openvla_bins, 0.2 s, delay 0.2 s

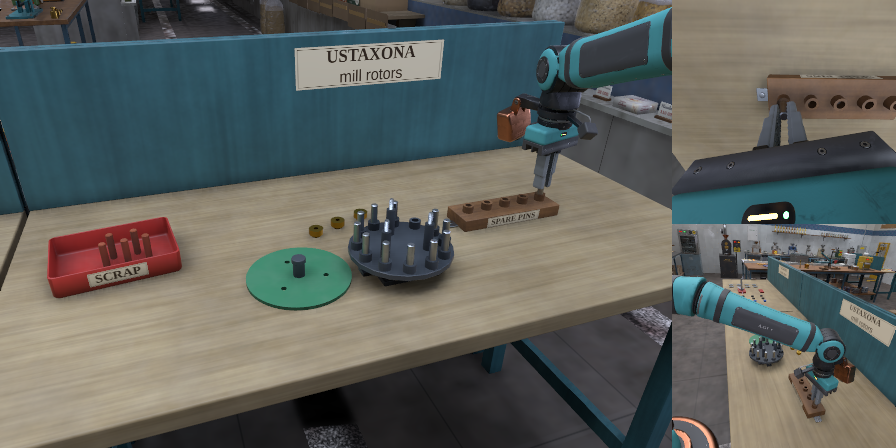R 421 -87 1055, 0 88 48, -84 26 -48, 11. Base. Camera 1294, 0 -88 -48

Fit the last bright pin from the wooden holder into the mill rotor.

110 122 114 128 128 128 1 128 128 128
